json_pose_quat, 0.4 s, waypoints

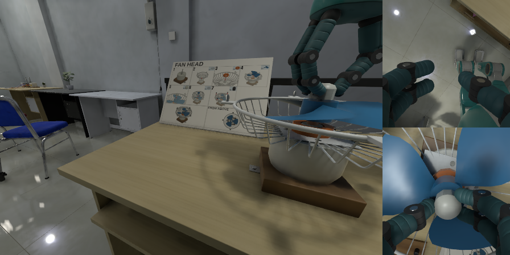R 387 -252 182, -1 0 -100, 21 98 0, 19, tips 0 -19 145, 12 16 146, -12 18 146. L 351 254 295, 0 0 -100, 1 -100 0, 25, tips 0 22 145, 12 -21 146, -12 -21 146. Base. Camera 188 -12 195, 93 -11 -34, -12 -99 0
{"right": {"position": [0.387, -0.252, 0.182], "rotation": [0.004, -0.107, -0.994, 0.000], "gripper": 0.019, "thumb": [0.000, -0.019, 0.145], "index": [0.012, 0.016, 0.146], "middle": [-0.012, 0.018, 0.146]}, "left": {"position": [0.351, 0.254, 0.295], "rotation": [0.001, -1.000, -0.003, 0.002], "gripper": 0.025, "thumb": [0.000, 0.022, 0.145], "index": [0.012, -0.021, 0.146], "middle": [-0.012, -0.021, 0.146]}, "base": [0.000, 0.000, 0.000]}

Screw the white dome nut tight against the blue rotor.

{"right": {"position": [0.388, -0.251, 0.184], "rotation": [0.002, -0.111, -0.994, -0.001], "gripper": 0.026, "thumb": [0.000, -0.023, 0.145], "index": [0.012, 0.021, 0.146], "middle": [-0.012, 0.022, 0.146]}, "left": {"position": [0.351, 0.254, 0.294], "gripper": 0.026, "thumb": [0.000, 0.021, 0.146]}}
